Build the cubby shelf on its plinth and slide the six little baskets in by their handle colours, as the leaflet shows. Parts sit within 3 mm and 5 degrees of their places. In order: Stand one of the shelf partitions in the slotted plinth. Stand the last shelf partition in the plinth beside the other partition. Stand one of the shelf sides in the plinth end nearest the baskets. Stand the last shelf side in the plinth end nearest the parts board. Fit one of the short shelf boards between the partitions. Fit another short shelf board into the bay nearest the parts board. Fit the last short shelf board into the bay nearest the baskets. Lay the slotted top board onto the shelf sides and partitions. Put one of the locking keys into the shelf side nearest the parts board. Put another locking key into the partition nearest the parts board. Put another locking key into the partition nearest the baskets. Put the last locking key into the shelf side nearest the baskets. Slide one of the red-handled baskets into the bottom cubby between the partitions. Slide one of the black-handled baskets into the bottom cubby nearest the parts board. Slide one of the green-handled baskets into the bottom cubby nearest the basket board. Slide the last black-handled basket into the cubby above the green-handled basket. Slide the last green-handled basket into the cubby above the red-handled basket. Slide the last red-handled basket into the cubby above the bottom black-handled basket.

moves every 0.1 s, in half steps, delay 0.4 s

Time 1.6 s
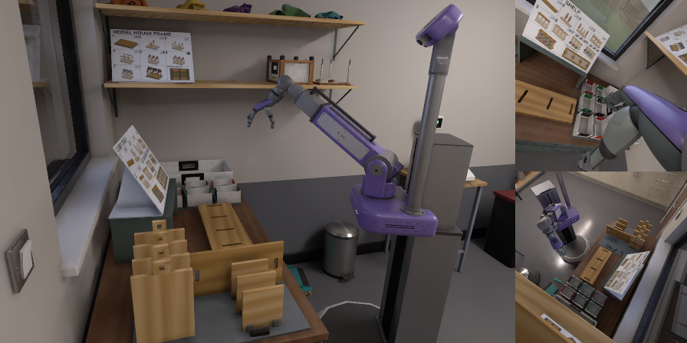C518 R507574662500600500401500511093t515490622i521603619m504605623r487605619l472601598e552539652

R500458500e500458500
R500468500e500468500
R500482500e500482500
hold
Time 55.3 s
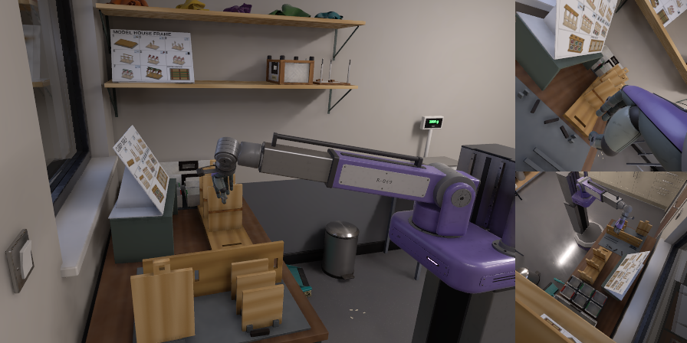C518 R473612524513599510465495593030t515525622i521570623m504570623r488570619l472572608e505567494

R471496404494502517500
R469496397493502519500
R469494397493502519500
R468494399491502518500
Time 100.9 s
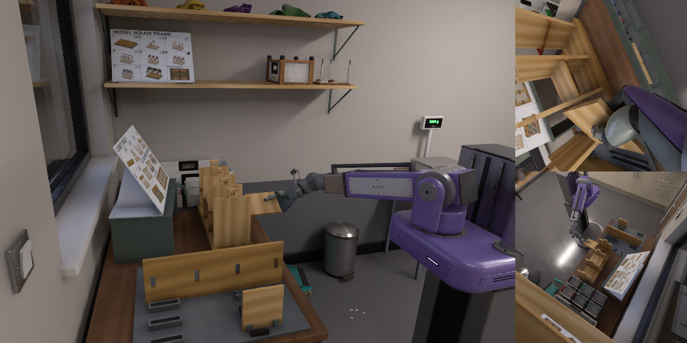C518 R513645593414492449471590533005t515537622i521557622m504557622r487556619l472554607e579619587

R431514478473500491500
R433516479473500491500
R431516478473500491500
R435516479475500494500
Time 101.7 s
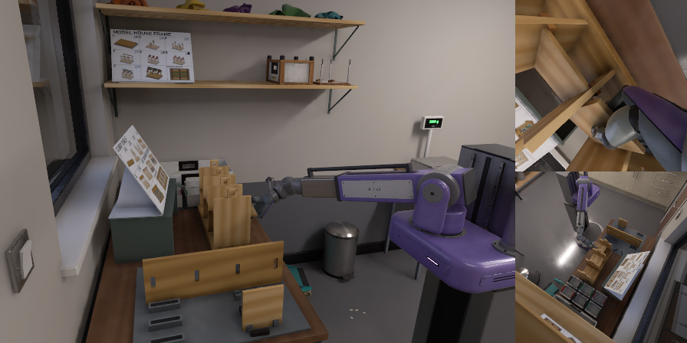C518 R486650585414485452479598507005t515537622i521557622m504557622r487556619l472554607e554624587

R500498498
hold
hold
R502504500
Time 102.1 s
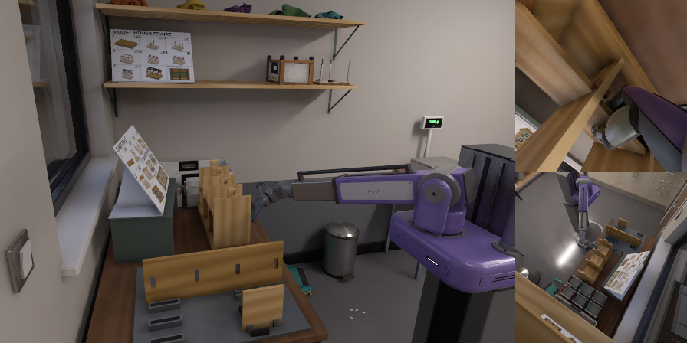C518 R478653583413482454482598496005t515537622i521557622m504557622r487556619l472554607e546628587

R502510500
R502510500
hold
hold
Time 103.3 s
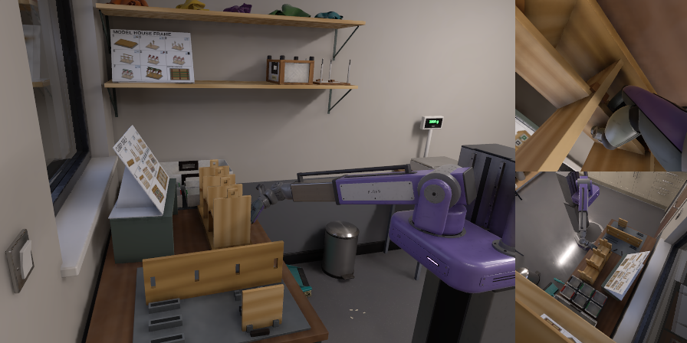C518 R478655583413482454482598496008t515534623i521558622m504558623r487556619l472554607e546629587

Rt500493500i500508501m500507500r500508500l500511500
Rt500496499r500507500l500509500
Rt500499500r500504500l500506500
Rm500501500
R516498504l500502500
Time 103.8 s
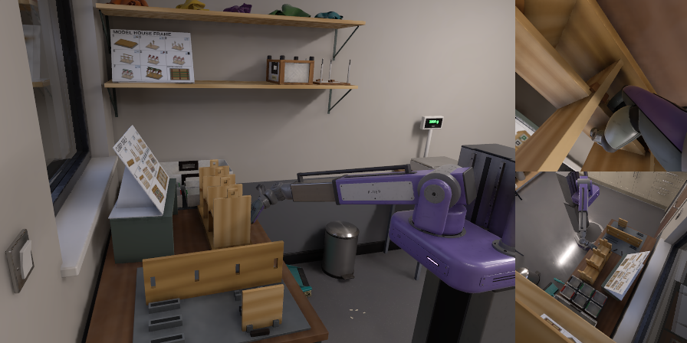C518 R478655583413482454482598496018t515530622i521563623m504563623r487562619l472561608e546629587

R541498510
R568498517
R583498523
R586496518502498499500
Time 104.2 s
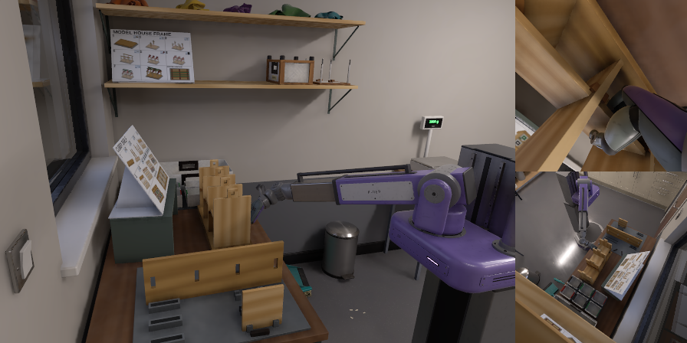C518 R478655583413482454482598496024t515528622i521567623m504567623r487567619l472569608e546629587

R583492505505494497500
R569484479512488493500
R547476446519482488500
R527470420525476484500
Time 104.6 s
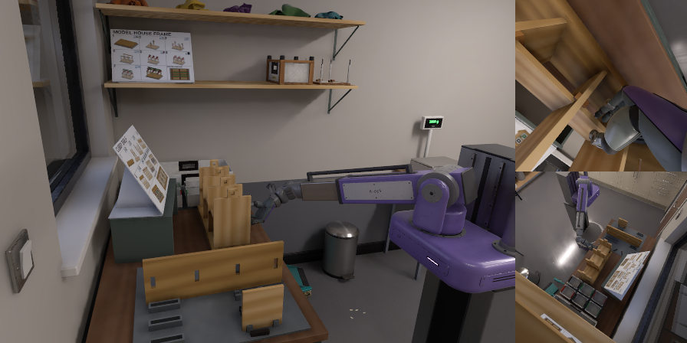C518 R492655587413482454482598496024t515528622i521567623m504567623r487568619l472570608e556629590

R515468411527474482500
R505468415527474484500
R495466416527474484500
R486464418527476484500
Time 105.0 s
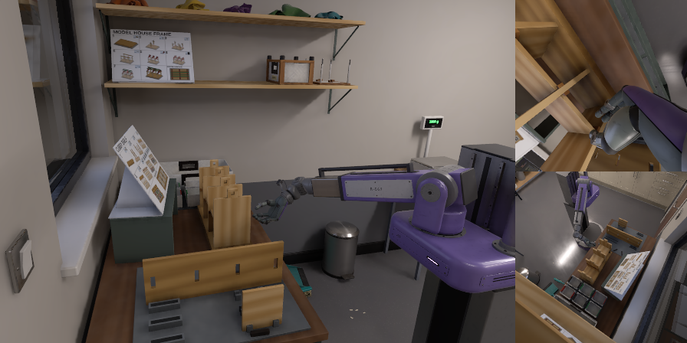C518 R505652581417493445488599505024t515528622i521567623m504567623r487568619l472570608e567623587

R479464420527478484500
R473466421529478485500
R471466420529478485500
R475468419529478485500
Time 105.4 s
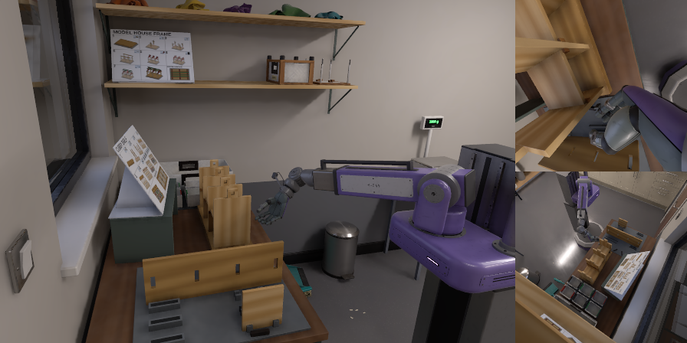C518 R506647563428514432497597523024t515528622i521567623m504567623r487568619l472570608e564610573

R480470418531478485500
R486474416531478485500
R496476412531480485500
R503480408530480487500
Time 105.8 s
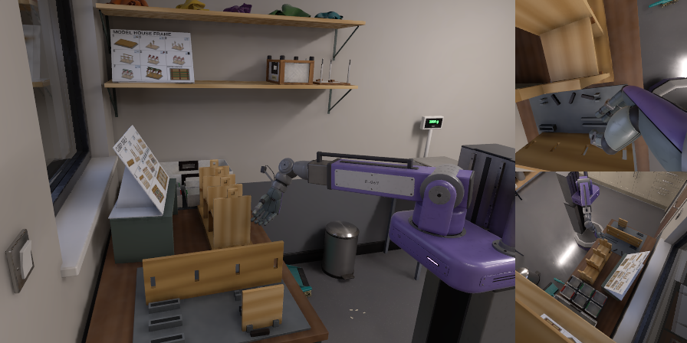C518 R501640547442536427503591542024t515528622i521567623m504567623r487568619l472570608e554597557

R507482407530480487500
R510486405530480487500
R510490404530480487500
R508494403532478488500
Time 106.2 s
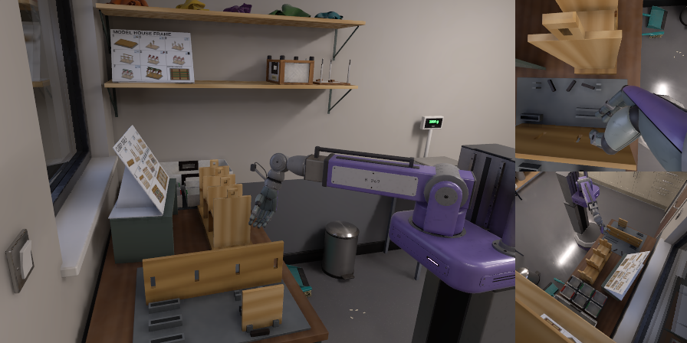C518 R500636529458558430505578562024t515528622i521567623m504567623r487568619l472570608e547587538

R506496404532480489500
R504500404532480489500
R504504404532480489500
R502506403534480490500
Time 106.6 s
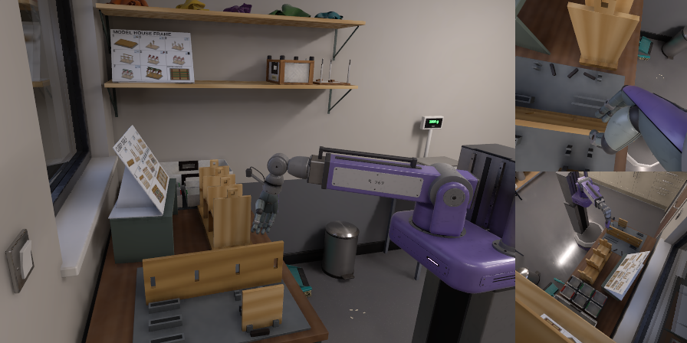C518 R503635510473576440501562578024t515528622i521567623m504567623r487568619l472570608e544582516

R502510403533482492500
R500512403533482492500
R502516403533482494500
R504520402533480494500
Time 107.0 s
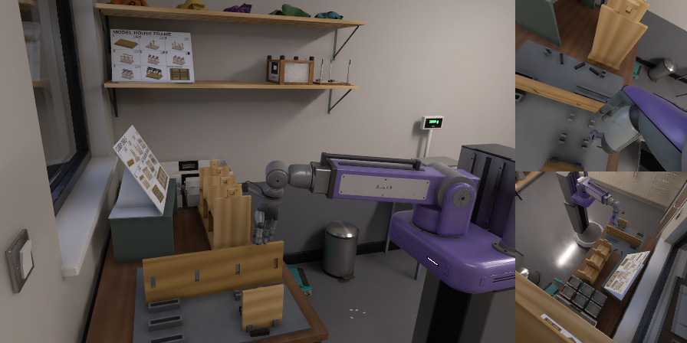C518 R504635491487589457493542590024t515528622i521567623m504567623r487568619l472570608e542581491

R506522403533480494500
R507526417528484495500
R504528435522488495500
R504524460513492497500
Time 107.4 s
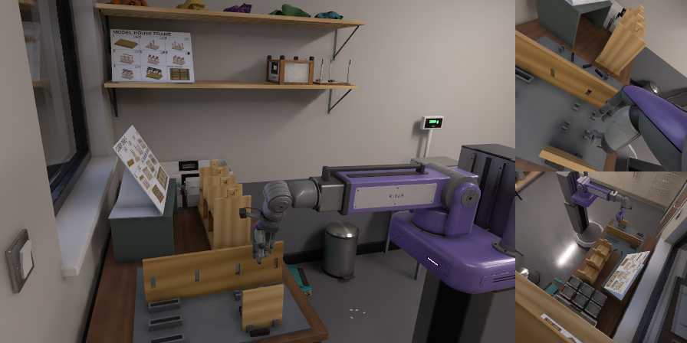C518 R505639471495598480482519596024t515528622i521567623m504567623r487568619l472570608e540584466

R502510484506496500500
hold
hold
hold
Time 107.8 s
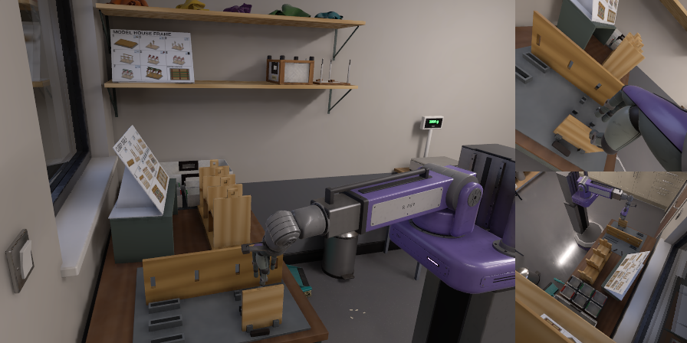C518 R506644456500600499472501596024t515528622i521567623m504567623r487568619l472570608e540592444

hold
R501498504
R500498506
hold
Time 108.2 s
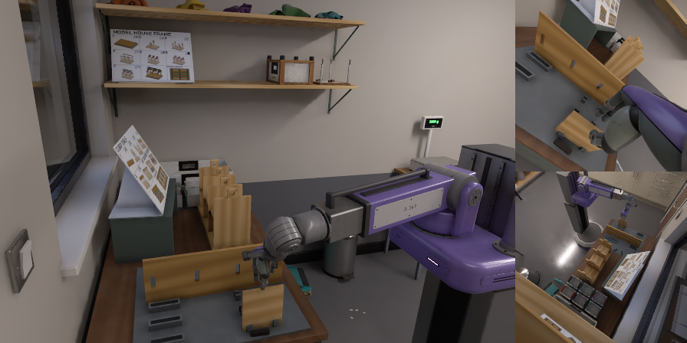C518 R506645455500600500471500596024t515528622i521567623m504567623r487568619l472570608e541593441

hold
hold
R501526502
R501554502
R501576502
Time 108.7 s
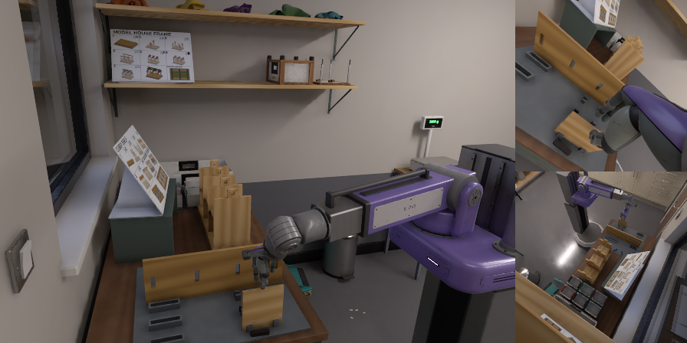C518 R506645455500600500471500596024t515528622i521567623m504567623r487568619l472570608e541593441

R501580502t500503500i500495499m500499500r500498500l500504500
R501572502t500506500i500492499m500496501r500495500l500501500
R501554502m500496500r500495500
R501528502t500505500m500495500r500495500
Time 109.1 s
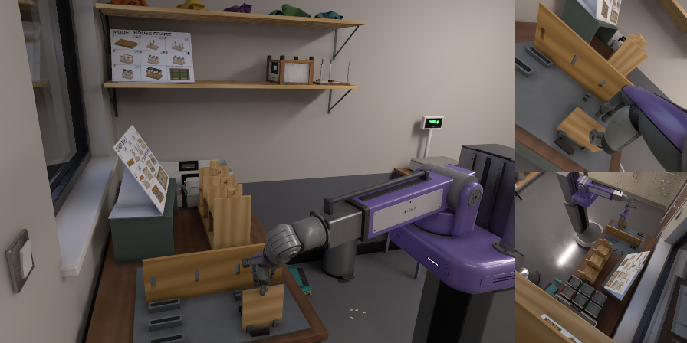C518 R506652456500600500471500596024t515528622i521567623m504567623r487568619l472570608e541598441

Rt500505500i500498500m500494500r500495500
Ri500495499r500495500
Rt500504500m500495500r500495500l500504500
Rt500500499i499500500m500494500r500495500
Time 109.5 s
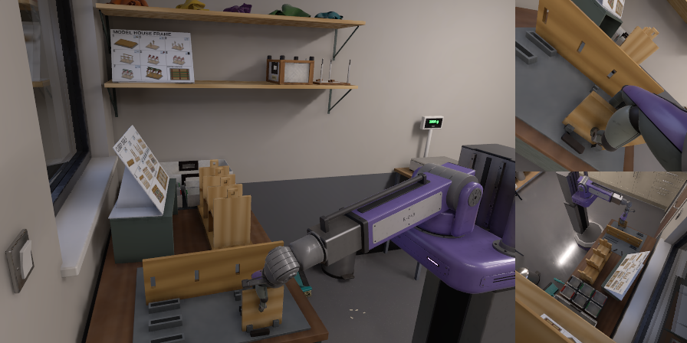C518 R506666456500600500471500596013t515533622i521559622m504563623r487563619l472571608e540610441

Rt500500499i500501500m500494499r500494500
R500500500t501507497i500497499m500499499l500502500
Rt502516495i500493498m500499499r500498499l500501500
Rt502523491i499490497m501498498r501497499
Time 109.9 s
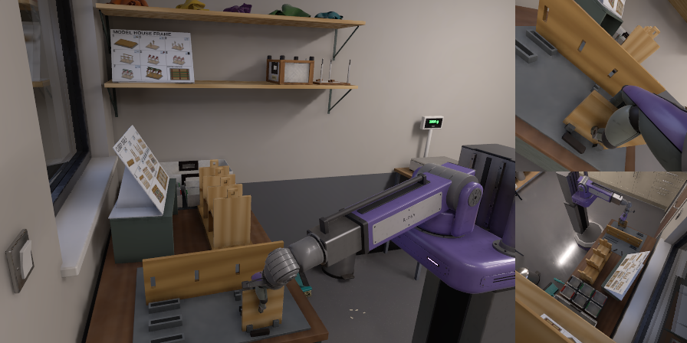C518 R506666456500600500471500596007t515535623i521557622m504557623r487557620l472573608e540611441

Rm501496498l501499500
Rt502519492i499490497m501495497r501495498
hold
Rl500499500
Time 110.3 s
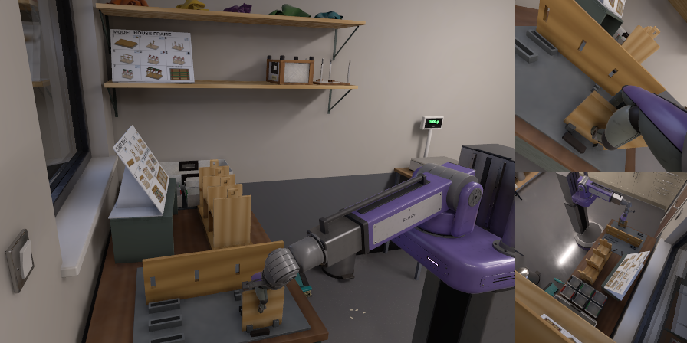C518 R506666455500600500471500596006t515535622i521556621m504556623r487555620l472575608e540611441

Rm500496498
hold
R501486502l500498500
R501464502
R500444506498502500500
R501432513496502499500
R502426533490504499500l500498500
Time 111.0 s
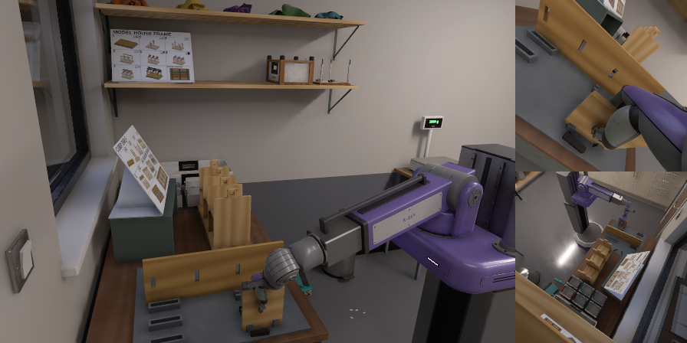C518 R506666455500600500471500596005t515536622i521556621m504556622r487555620l472573608e540611441

R503420561482508499500
R503422585475510500500
R504430596473512499500
R505436600471512499500
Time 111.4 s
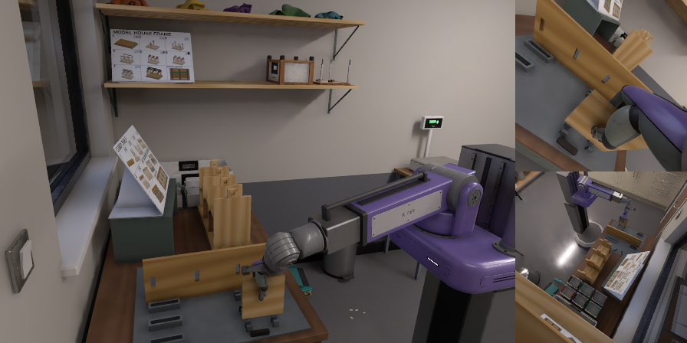C518 R506655457500600498472502596005t515536622i521556621m504556622r487554620l472571608e540603443

R508440605471514501500m500497499l500498500
R510446608471514501500
R513450611470512503500
R515454611470512503500
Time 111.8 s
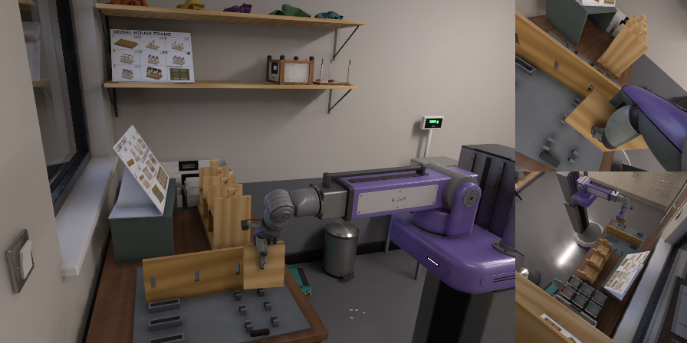C518 R507640473500598480479519596005t515536622i521556621m504556622r487554620l472569608e541587461

R517460612472514503500
R519466612472514505500
R523472613473514508500
R524480616475516508500
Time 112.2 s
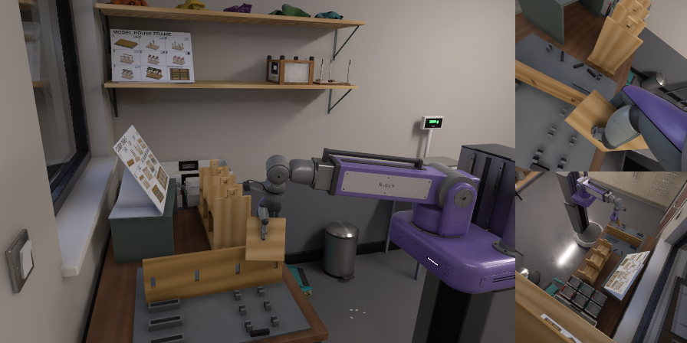C518 R508629495497591460487540591005t515536622i521556621m504556622r487554620l472568608e542576487

R526490618475518510500
R527502614476520512500
R528512615478522515500
R531520613481524518500
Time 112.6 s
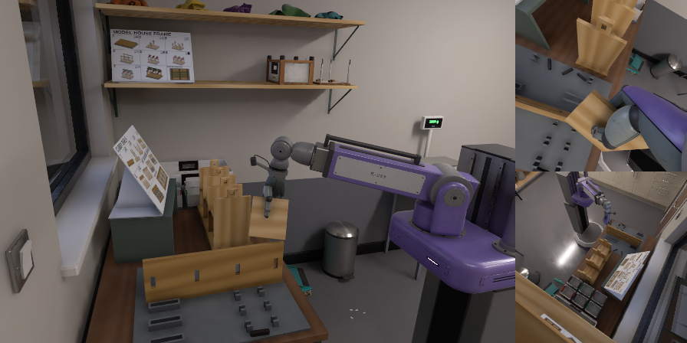C518 R512622517488581443494557582005t515536622i521556621m504556622r487554620l472568608e546570514

R533524612482524520500
R534528610484524523500
R534528608485526525500
R534530608487526526500
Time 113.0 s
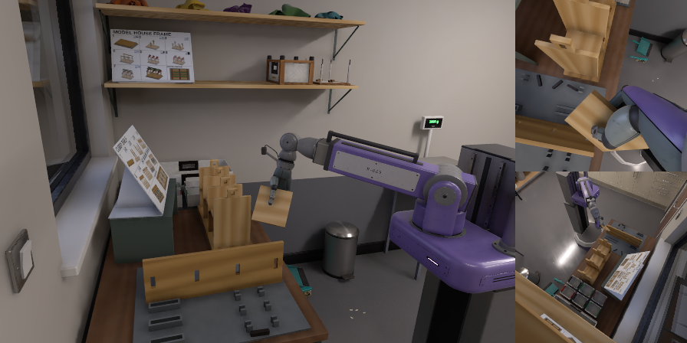C518 R516623540472568432499570571005t515536622i521556621m504556622r487554620l472568608e554572539

R535530606487526526500
R531532605487526526500
R529530606489528526500
R522530607491528527500
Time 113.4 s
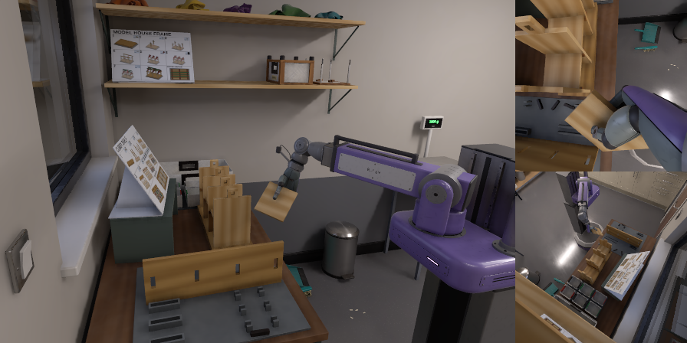C518 R522628563450553431498578562005t515536622i521556621m504556622r487554620l472568608e567580559

R518532608491526527500t501519493m500498500l500499500
R512532606489526526500
R508532607489526526500
R504532606491526527500
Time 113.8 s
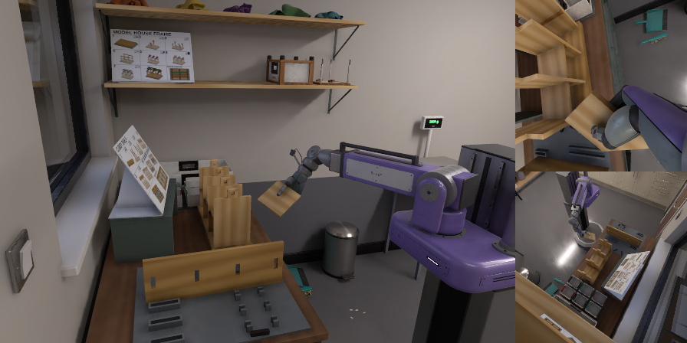C518 R527634586429535438493583555005t515536622i521556621m504556622r487554620l472568608e580591577

R499532607492528525500
R499528595490524522500
R500522574493520519500
R501514546495514511500
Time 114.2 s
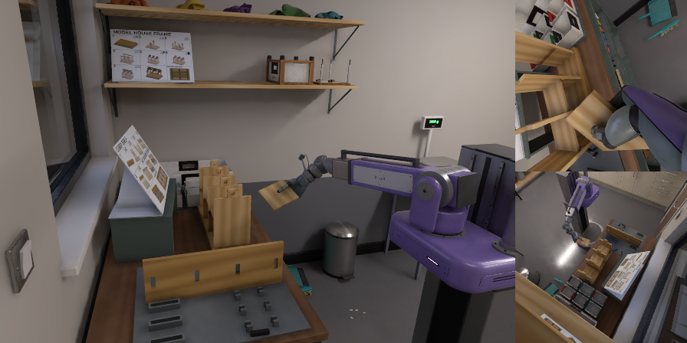C518 R529640609415516450487585550005t515536623i521556621m504556623r487554620l472567608e588604593

R499504518
hold
hold
R499498498
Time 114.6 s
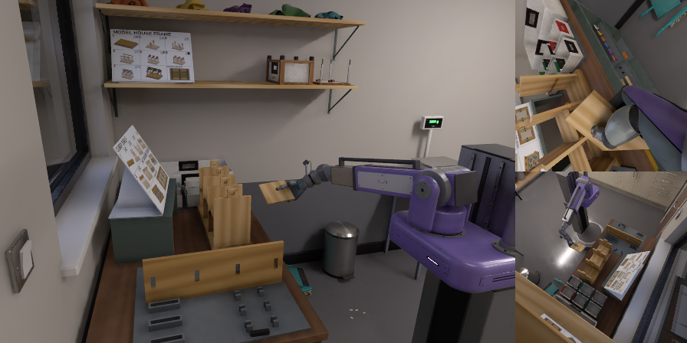C518 R529645628407499464481586548005t515536623i521556621m504556623r487554620l472567608e592616606

hold
hold
R499498496
R498498493
hold
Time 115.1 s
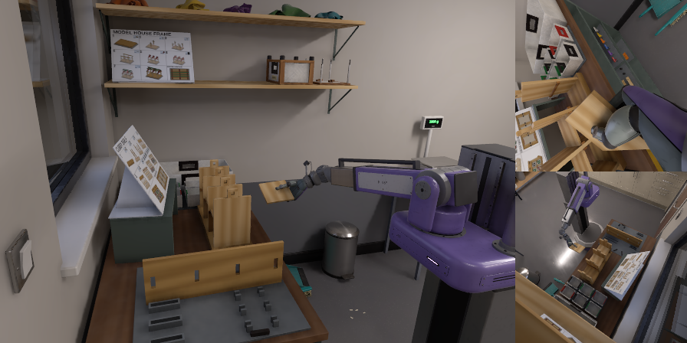C518 R528645629406499466481586547005t515536623i521556621m504556623r487554620l472567608e592618608

hold
hold
B501498500
B504488500
B508474500
